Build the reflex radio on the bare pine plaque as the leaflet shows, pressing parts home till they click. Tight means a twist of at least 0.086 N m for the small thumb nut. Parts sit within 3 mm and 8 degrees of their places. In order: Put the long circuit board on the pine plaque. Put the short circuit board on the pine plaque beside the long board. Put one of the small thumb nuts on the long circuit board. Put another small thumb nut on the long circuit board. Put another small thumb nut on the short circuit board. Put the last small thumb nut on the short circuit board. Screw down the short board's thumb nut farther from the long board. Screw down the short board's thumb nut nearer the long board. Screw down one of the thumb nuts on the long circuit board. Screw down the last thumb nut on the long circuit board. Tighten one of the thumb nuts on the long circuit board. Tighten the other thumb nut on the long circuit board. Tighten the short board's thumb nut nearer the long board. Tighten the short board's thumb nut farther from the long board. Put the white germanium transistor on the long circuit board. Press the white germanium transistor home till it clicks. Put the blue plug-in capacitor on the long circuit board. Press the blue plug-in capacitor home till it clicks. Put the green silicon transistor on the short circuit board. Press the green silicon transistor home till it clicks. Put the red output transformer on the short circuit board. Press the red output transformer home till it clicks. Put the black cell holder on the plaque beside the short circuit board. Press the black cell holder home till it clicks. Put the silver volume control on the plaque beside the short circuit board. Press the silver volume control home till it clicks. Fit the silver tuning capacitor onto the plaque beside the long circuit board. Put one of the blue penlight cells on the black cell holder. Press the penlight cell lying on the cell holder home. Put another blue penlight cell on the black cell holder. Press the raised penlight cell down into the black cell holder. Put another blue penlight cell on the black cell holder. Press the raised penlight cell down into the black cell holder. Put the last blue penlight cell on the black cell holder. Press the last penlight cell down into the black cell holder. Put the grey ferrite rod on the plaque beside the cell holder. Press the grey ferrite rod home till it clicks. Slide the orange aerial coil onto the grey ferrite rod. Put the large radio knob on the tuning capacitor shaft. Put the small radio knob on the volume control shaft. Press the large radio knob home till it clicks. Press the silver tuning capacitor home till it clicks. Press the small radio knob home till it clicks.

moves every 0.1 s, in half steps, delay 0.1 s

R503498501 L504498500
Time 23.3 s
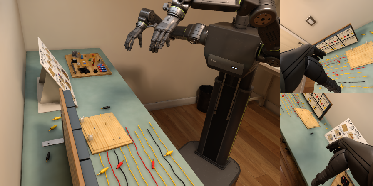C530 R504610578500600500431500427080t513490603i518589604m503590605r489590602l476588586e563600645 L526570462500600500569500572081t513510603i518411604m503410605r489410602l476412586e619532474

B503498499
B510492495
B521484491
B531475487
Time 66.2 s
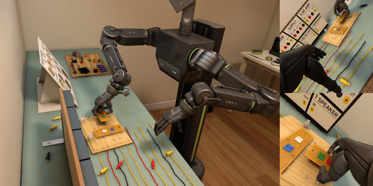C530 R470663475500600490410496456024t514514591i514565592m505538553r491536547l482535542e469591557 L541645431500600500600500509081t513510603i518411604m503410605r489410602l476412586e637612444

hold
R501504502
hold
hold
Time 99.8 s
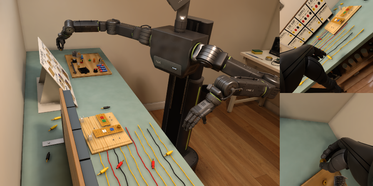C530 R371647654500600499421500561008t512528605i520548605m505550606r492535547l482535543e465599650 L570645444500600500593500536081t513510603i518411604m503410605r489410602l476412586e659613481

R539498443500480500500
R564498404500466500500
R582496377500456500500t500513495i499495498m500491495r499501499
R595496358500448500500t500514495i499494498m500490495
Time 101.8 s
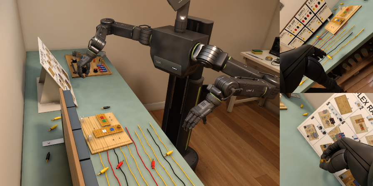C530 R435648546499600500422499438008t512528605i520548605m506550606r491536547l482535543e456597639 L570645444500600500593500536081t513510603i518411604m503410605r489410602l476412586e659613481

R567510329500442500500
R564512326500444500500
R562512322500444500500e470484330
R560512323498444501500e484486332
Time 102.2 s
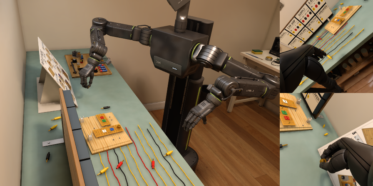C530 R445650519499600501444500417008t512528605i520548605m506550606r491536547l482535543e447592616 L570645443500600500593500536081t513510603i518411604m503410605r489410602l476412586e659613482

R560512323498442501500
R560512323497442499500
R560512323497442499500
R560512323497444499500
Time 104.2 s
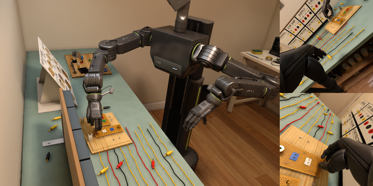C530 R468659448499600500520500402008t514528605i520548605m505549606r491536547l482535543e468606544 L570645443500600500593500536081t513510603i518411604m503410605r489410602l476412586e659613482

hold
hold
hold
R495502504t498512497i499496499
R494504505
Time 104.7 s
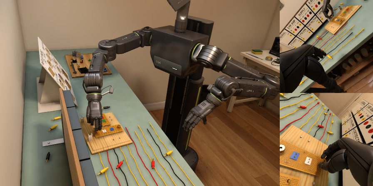C530 R468659448499600500520500402008t514528605i520548605m505549606r491536547l482535543e467605544 L570645443500600500593500536081t513510603i518411604m503410605r489410602l476412586e659613482

R494508505
R495510504
R498508505e503500496
hold
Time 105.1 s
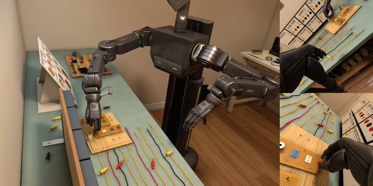C530 R467661448499600500520500402008t512528605i520548605m505549606r491536547l482535543e467606544 L570645443500600500593500536081t513510603i518411604m503410605r489410602l476412586e659613482

hold
R501500502500502500500
hold
hold
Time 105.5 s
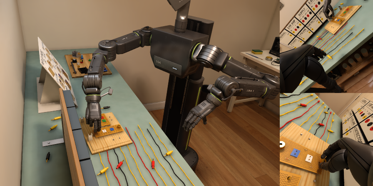C530 R467661448499600500519500402008t512528605i520548605m505549606r491536547l482535543e467606544 L570645443500600500593500536081t513510603i518411604m503410605r489410602l476412586e659613482

R500498504500500500500
R500498504
R500500504
R501502502
R501506502
R501508502
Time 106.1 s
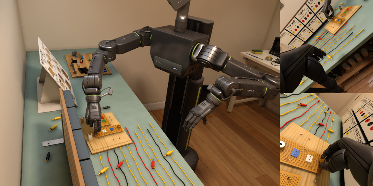C530 R467662448499600500519501402008t512528605i520548605m505549606r491536547l482535543e467606544 L570645443500600500593500536081t513510603i518411604m503410605r489410602l476412586e659613482

R502510504
R500510504
R500508504
hold
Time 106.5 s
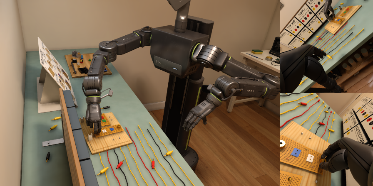C530 R468663448499600500519501402008t512528605i520548605m505549606r491536547l482535543e468607544 L570645443500600500593500536081t513510603i518411604m503410605r489410602l476412586e659613482

hold
hold
hold
R501500502500540500500
R501500502500578500500
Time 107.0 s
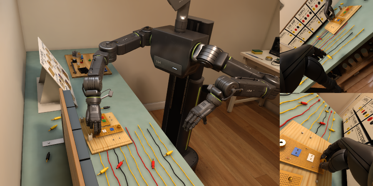C530 R467664448499600500519501402008t512528605i520548605m505550606r491536547l482535543e468607544 L570645443500600500593500536081t513510603i518411604m503410605r489410602l476412586e659613482

R501500502500614500500e505454488
R501500502498634501500t500514495i499495498m500491496
R498498501496618502500t501515494i499494498m500489495
R498498501495578503500m500489495
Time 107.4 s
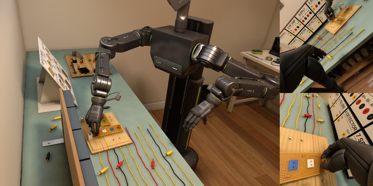C530 R468664448500600503462502408007t511529605i520548605m505551606r491536547l482535543e470600541 L571645443500600500593500536081t513510603i518411604m503410605r489410602l476412586e659614482

hold
Rt502516495
R499498503t502512497i499497499m499492497
R499498503500502500500t502513496
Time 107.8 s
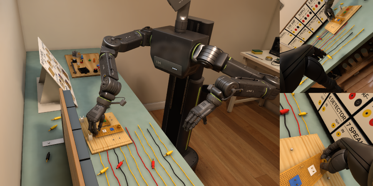C530 R467664448499600501441500419008t511528604i520547605m506550606r491536547l482535543e471600540 L570645443500600500593500536081t513510603i518411604m503410605r489410602l476412586e659614482

Rt502514495i499496498m499491496
Rt502515495i499495498
Rt500507498i499498499m500496498
Rt499500500i500500501m501500500
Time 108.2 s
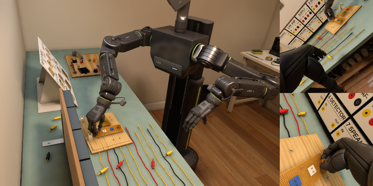C530 R467664448499600501440500420008t512528605i520547605m505549606r491536547l482535543e471600540 L570645443500600500593500536081t513510603i518411604m503410605r489410602l476412586e659614482

Rt500499500i500501500m500501500
Rt500498500i500502500m500502500
Rt500498500i500502500m500502500
Rt500497500i500504500m500504500
Rt500494500i500508500m500507500r500500501l500500501
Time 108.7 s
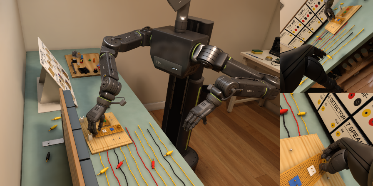C530 R467664448499600501440500420013t512525605i520550605m505552606r491536547l482535543e471600540 L570645443500600500593500536081t513510603i518411604m503410605r489410602l476412586e659614482

Rt500495500r500498505l500498505
Rt501497499m500504499r500499504l500499503
Rr500498506l501499505
Ri500501500
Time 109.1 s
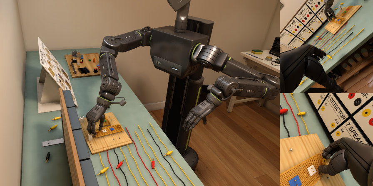C530 R467664448499600501440500420025t512520605i520557605m505558606r491535550l481533546e471600540 L570645443500600500593500536081t513510603i518411604m503410605r489410602l476412586e659614482

Rr500499504l501499503
R501488506l500500501
R499470512l500500501
R488462539
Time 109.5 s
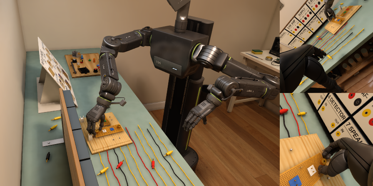C530 R467664448499600501440500420025t513520604i520558605m505559605r491534555l482533549e471599540 L570645443500600500593500536081t513510603i518411604m503410605r489410602l476412586e659614482

R474468579500498500500
R461480620500496500500e413462601
R453488648499494498500e407464624
R449494663501494497500e413464641
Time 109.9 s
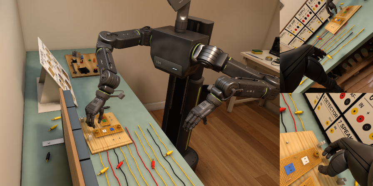C530 R464659457499600500441499420025t513520604i520558605m505559605r491534555l482533550e463595548 L570645443500600500593500536081t513510603i518411604m503410605r489410602l476412586e659614482

R450496670501494497500
R448496670502494499500
R448496670502494499500
R448496670502494499500e465490669
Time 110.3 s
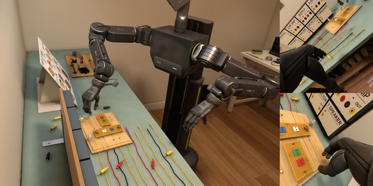C530 R456658482499600500443499418025t513520604i520558605m505559605r491534555l482533550e450590571 L570645443500600500593500536081t513510603i518411604m503410605r489410602l476412586e659613482

R449496672502494499500e480494672
R449496672501494497500e496498678
R448496670501494497500
R448498670501494497500
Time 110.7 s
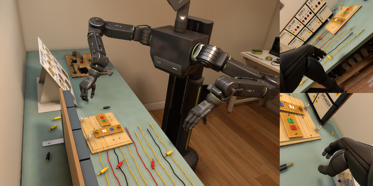C530 R446657512499600500446499416025t513520604i520558605m505559605r491534555l482533550e445589606 L570645443500600500593500536081t513510603i518411604m503410605r489410602l476412586e659613482

R448498670502494499500
R450498670502494499500
R450498670502492499500
R448498670
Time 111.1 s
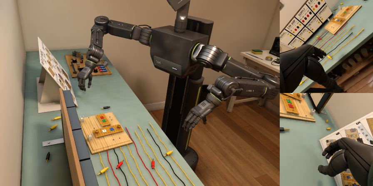C530 R439657535499600500449500414025t513520604i520558605m505559605r491534555l482533550e451593628 L570645444500600500593500536081t513510603i518411604m503410605r489410602l476412586e659613482

R448498670502494499500
R448496670500494500500
R448496670500494500500
R448498670500494500500
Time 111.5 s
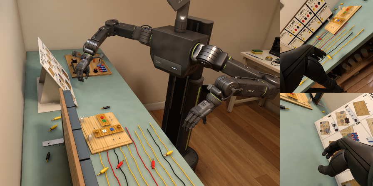C530 R430657561500600500452500412025t513520604i520558605m505559605r491534555l482533550e466601651 L570645444500600500593500536081t513510603i518411604m503410605r489410602l476412586e659613482

R446498671500494500500
R446496671500494500500e579532548
R446496671502494499500e567530536
R448496670502494499500e553526525
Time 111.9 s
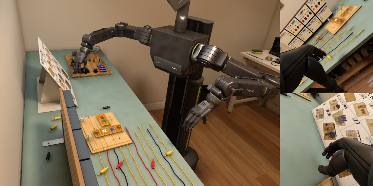C530 R422656587500600500455500411025t513520604i520558605m505559605r491534555l482533550e481607663 L570645444500600500593500536081t513510603i518411604m503410605r489410602l476412586e659613482

R448496670500492500500e537522515
R449496668e521518507
R449498663500494500500e504510500
R456510642e493508495
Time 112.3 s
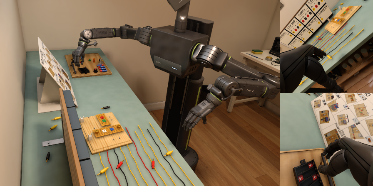C530 R412656616500600499458499409025t513520604i520558605m505559605r491534555l482533550e488612666 L570645444500600500593500536081t513510603i518411604m503410605r489410602l476412586e659613482

R467524610503496501500e488504493
R480528572
R491522540503498501500
R495510518
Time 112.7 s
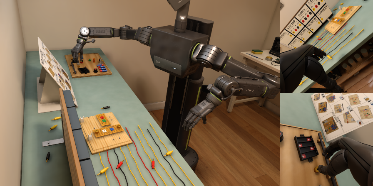C530 R407658632501600499460500408025t513520604i520558605m505559605r491534555l482533550e486612665 L570644444500600500593500536081t513510603i518411604m503410605r489410602l476412586e659613482

hold
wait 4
R502500499
R501500497
hold
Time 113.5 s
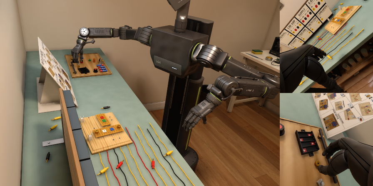C530 R406660634500600500460500408025t513520604i520558605m505559605r491534555l482533550e486612665 L570645444500600500593500536081t513510603i518411604m503410605r489410602l476412586e659613482

hold
R502498499
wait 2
R502502499
R500518500
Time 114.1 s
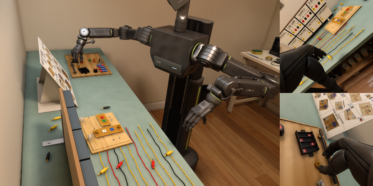C530 R406660634500600500460500408025t513520604i520558605m505559605r491534555l482533550e486612665 L570645444500600500593500536081t513510603i518411604m503410605r489410602l476412586e659613482

R497538499
R497546499
R500544500
R500530500
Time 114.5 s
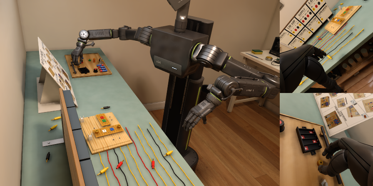C530 R406666634500600500460500408025t513520604i520558605m505559605r491534555l482533550e485613664 L570645444500600500593500536081t513510603i518411604m503410605r489410602l476412586e659613482

hold
hold
hold
hold
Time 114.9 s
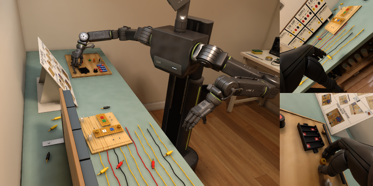C530 R406668634500600500460500408025t513520604i520558605m505559605r491534555l482533550e485613664 L570645444500600500593500536081t513510603i518411604m503410605r489410602l476412586e659613482

Rt500502500i500497500m500497500
Rt500504500i500495500m500495500
hold
Rt500503500i500495500m500495500
Rt500503500i500495500m500495500
Ri500495500m500495500
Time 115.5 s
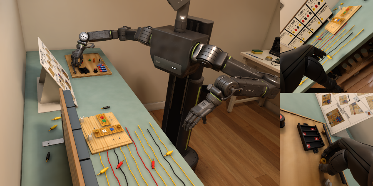C530 R406668634500600500460500408016t513524604i520552605m505553605r491534555l482533550e485613664 L570645444500600500593500536081t513510603i518411604m503410605r489410602l476412586e659613482

Rt500503500i500495500m500495500
Rt500501500i500494500m500495500
Rt500499500i500497500m500499500
Rt500506499i499498499m500498499
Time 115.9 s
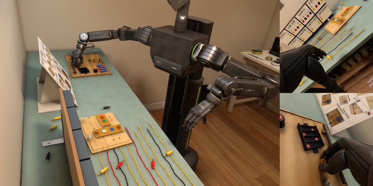C530 R406668634500600500460500408011t513524605i520547606m505548606r491534555l482533550e485613664 L570645444500600500593500536081t513510603i518411604m503410605r489410602l476412586e659613482

R503500501t501513496i499497497m500496497r500500498l501500498
Rt502517495i498495498m500494497
R503498501i499494497r500500497
R502494499t501514496i498492497m500493497l501500498
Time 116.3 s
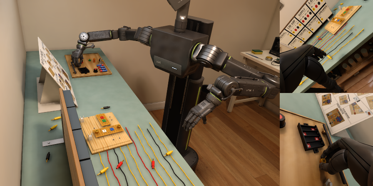C530 R406668634500600500460500408008t513527604i520548605m505548605r491534554l482533548e485613664 L570645444500600500593500536081t513510603i518411604m503410605r489410602l476412586e659613482

R502488499t500511497m499494497r500500498
R502466499i498493498r500500498l500500498
R500448500r500500498l500500498
R501452502m500495498r500500498
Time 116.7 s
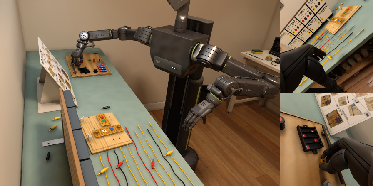C530 R406666634500600500460500408008t513527604i520548605m505548605r492533551l482533546e485613664 L570645444500600500593500536081t513510603i518411604m503410605r489410602l476412586e659613482

hold
R502486499500498500500r500501498l500501498
hold
hold
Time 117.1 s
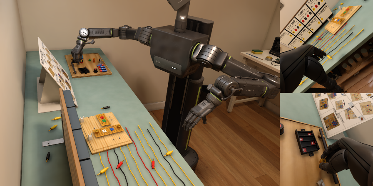C530 R406661634500600500461500408008t513527604i520548606m505548605r492534549l482534544e485612665 L570645444500600500593500536081t513510603i518411604m503410605r489410602l476412586e659613482

hold
R515488471r500501499l500501499
R526478436500496500500
R544478394500494500500e515500508
R556484365500492500500e509502505
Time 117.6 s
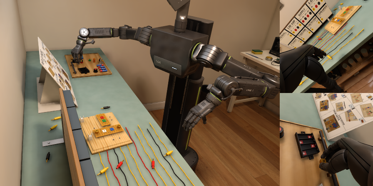C530 R407660630500600500461500408008t513527604i520548606m505548605r492535548l482535543e486611665 L570644444500600500593500536081t513510603i518411604m503410605r489410602l476412586e659613482

R565492346498492501500t501514495i499492497m500493497r500501499
R569496337498492501500
R570496334498490501500m500494497
R572498333497490499500e456478479
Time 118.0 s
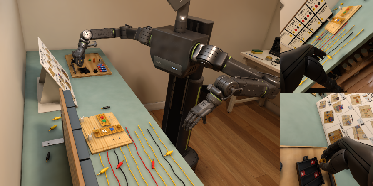C530 R417658605499600501466501406008t513527604i520548606m505548605r492536547l482535543e485610665 L570645444500600500593500536081t513510603i518411604m503410605r489410602l476412586e659613481

R572498333497490499500e442478468
R572498333496490500500e430474457
R572498333496490500500e419470444
R572498333496490500500
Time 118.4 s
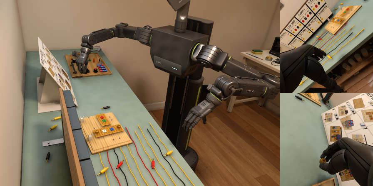C530 R427657582500600501470501405008t513527604i521548606m505548605r492536547l482535543e479607661 L570645444500600500593500536081t513510603i518411604m503410605r489410602l476412586e659613481

R570498334498490501500
R570498334498490501500
R572498333498490501500
R571498331496490500500
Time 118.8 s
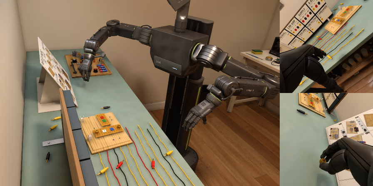C530 R439657553499600501476500403008t513527604i521548606m505548605r492536547l482535543e459598644 L570645444500600500593500536081t513510603i518411604m503410605r489410602l476412586e659613482

R571498331496490500500
R571498331496490500500e430460327
R572498333498490501500t502513496i498491497
R572498333498490501500
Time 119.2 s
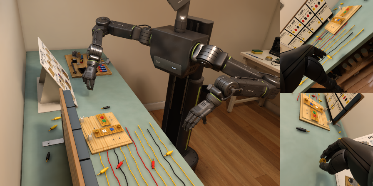C530 R448657530499600500480499402008t513527604i521548606m505548605r492536547l482535543e449593625 L570645443500600500593500536081t513510603i518411604m503410605r489410602l476412586e659613482

R572498333498490501500
R571498331496492502500e497492317
R571496331496492500500e513494322
R569496332496492502500
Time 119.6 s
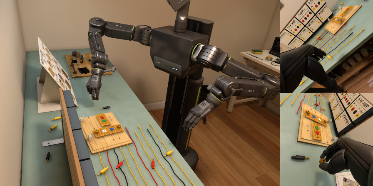C530 R460657501499600500486500401008t513527604i521547606m505548605r492536547l482535543e445589590 L570645443500600500593500536081t513510603i518411604m503410605r489410602l476412586e659613482

R569498337498490501500
R566500345498490501500
R556512370
R543524401496496502500
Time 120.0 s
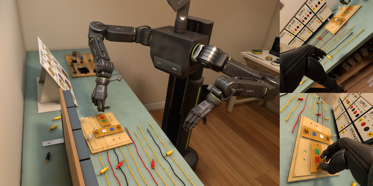C530 R470657478499600500491500400008t513527604i521547606m505548605r492536547l482535543e450590570 L570645443500600500593500536081t513510603i518411604m503410605r489410602l476412586e659614482

R525524441496498502500e531520440
hold
hold
hold
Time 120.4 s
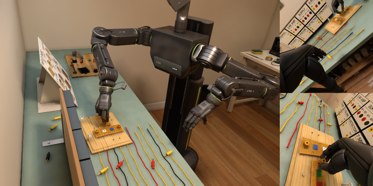C530 R475661466498600499493499400008t513527604i521547606m505548605r492536547l482535543e456594558 L570645443500600500593500536081t513510603i518411604m503410605r489410602l476412586e659614482

hold
Rt503514495i497491496
hold
hold
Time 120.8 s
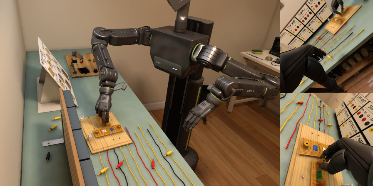C530 R475661465498600498493498400008t513527604i521547606m505548605r492536547l482535543e456594558 L570645443500600500593500536081t513510603i518411604m503410605r489410602l476412586e659614482

hold
R500498504
hold
hold
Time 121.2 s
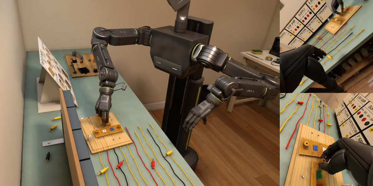C530 R475661465498600498493498400008t514527604i520548606m505548605r492536547l482535543e456594558 L570645443500600500593500536081t513510603i518411604m503410605r489410602l476412586e659614482

hold
R498494505499498498500t501513496m500495498
R496492506
R496498506
R498504505499500498500
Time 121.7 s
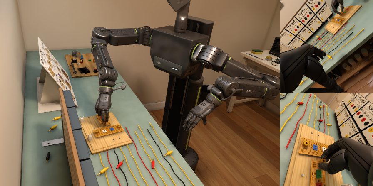C530 R475660466499600498493498400008t514527604i520548605m505548605r492536547l482535543e456593558 L570645443500600500593500536081t513510603i518411604m503410605r489410602l476412586e659614482

hold
R499504503
Rt500514495
hold
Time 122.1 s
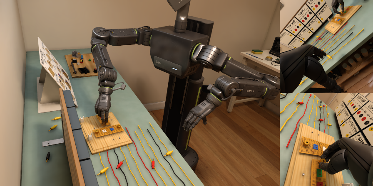C530 R474661466499600498493498400008t514526604i520547605m505548605r492536547l482535543e455594559 L570645443500600500593500536081t513510603i518411604m503410605r489410602l476412586e659614482

hold
R501502502502500499500
R503504501
R503508501
